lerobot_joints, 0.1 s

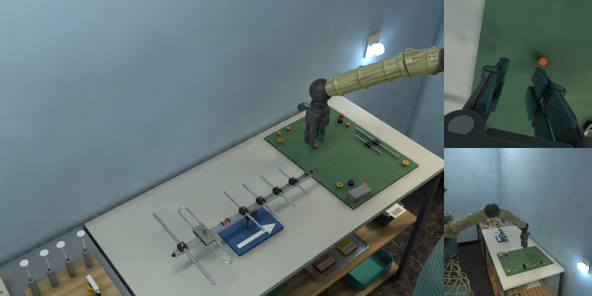R joints 128 37 22 87 -50 -56 29, 820 -426 894, 0 1 -100, -19 -98 -1, 35. Torso joints 595. Base. Camera 51 966 2231, 50 -55 -67, -74 -67 0
{"j1.pos": 128.2, "j2.pos": 37.5, "j3.pos": 21.7, "j4.pos": 86.8, "j5.pos": -50.3, "j6.pos": -55.8, "j7.pos": 28.7, "grip.pos": 31, "t1.pos": 595.5, "forward.pos": 0.0, "left.pos": 0.0, "turn_left.pos": 0.0}

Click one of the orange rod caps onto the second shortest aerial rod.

{"j1.pos": 126.0, "j2.pos": 38.8, "j3.pos": 21.7, "j4.pos": 83.2, "j5.pos": -50.5, "j6.pos": -55.9, "j7.pos": 25.6, "grip.pos": 32, "t1.pos": 595.6, "forward.pos": 0.0, "left.pos": 0.0, "turn_left.pos": 0.0}
